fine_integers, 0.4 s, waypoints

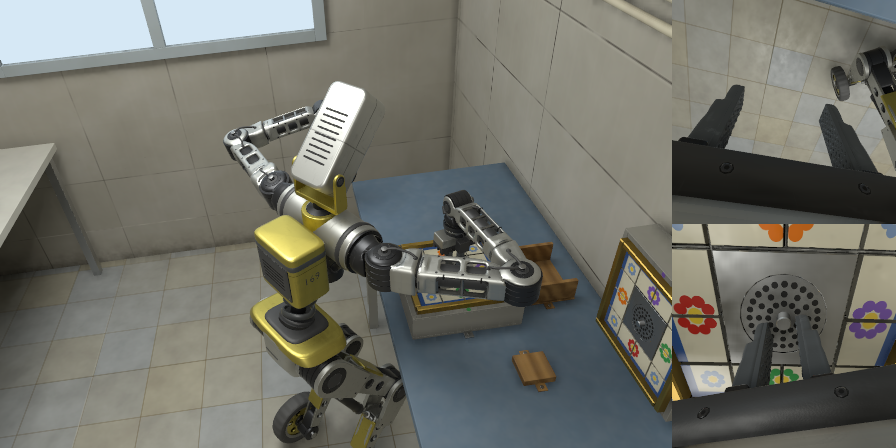R 327 -197 113, 0 -1 -100, 96 -30 0, 23. L 353 397 162, 0 0 -100, -52 -85 0, 70. Base. Camera -584 -933 1161, 46 65 -61, 78 -62 -8
32676,-19746,11342,25246,18613,-33,2291,35267,39713,16217,-30225,8504,-34,7024,0,0,0

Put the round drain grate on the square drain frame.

31433,-26953,15747,25261,18601,9,6410,35268,39704,16229,-30222,8503,-41,7024,0,-2,2
